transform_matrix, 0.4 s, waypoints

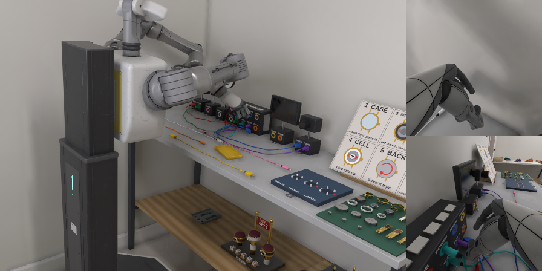R 707 79 83, 54 0 -84, 0 -100 0, 12, tips 17 31 122, 18 71 124, 7 47 73, -11 45 64. L 646 541 145, 41 42 -81, 71 -70 0, 16, tips 16 -28 122, 17 -73 124, 7 -47 80, -11 -43 71. Base. Camera -718 -1358 655, 60 73 -32, 78 -62 6
right matrix: 0.840 0.005 0.543 0.707 0.002 -1.000 0.005 0.079 0.543 -0.003 -0.840 0.083; gripper: 0.012; thumb: 0.017 0.031 0.122; index: 0.018 0.071 0.124; middle: 0.007 0.047 0.073; ring: -0.011 0.045 0.064
left matrix: 0.567 0.715 0.409 0.646 0.580 -0.699 0.418 0.541 0.585 0.000 -0.811 0.145; gripper: 0.016; thumb: 0.016 -0.028 0.122; index: 0.017 -0.073 0.124; middle: 0.007 -0.047 0.080; ring: -0.011 -0.043 0.071
base: 0.000 0.000 0.000

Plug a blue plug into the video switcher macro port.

right matrix: 0.841 0.002 0.541 0.704 0.000 -1.000 0.003 0.079 0.541 -0.003 -0.841 0.088; gripper: 0.018; thumb: 0.015 0.026 0.122; index: 0.017 0.076 0.124; middle: 0.007 0.047 0.080; ring: -0.011 0.044 0.071
left matrix: 0.567 0.715 0.409 0.646 0.580 -0.699 0.418 0.542 0.585 0.000 -0.811 0.145
